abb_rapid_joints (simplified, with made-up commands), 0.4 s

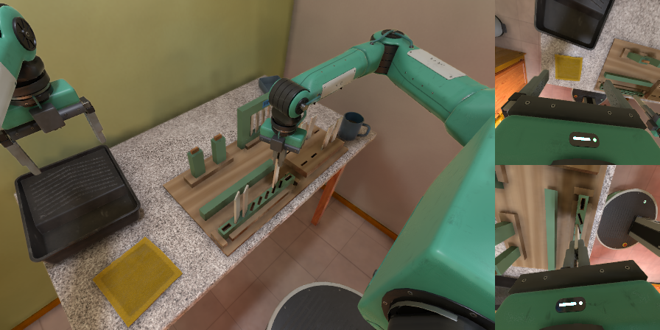R joints 90 34 -92 118 -91 88 -23, 476 -95 173, 0 -1 -100, -96 -29 0, 4. L joints 105 43 -89 76 98 -103 35, 680 319 352, 0 0 -100, 0 -100 0, 110. Torso joints 599. Camera 201 340 701, 45 -50 -74, -72 -70 3
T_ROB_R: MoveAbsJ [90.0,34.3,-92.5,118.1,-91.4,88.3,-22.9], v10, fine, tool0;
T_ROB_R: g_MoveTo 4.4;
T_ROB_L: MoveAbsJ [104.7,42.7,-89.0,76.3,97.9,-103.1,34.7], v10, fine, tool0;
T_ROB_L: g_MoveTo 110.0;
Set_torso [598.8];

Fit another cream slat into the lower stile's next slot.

T_ROB_R: MoveAbsJ [89.3,22.1,-92.1,111.4,-91.5,88.2,-24.4], v300, fine, tool0;
T_ROB_R: g_MoveTo 0.0;
T_ROB_L: MoveAbsJ [104.6,42.7,-89.0,76.4,97.9,-103.0,34.8], v10, fine, tool0;
Set_torso [599.9];
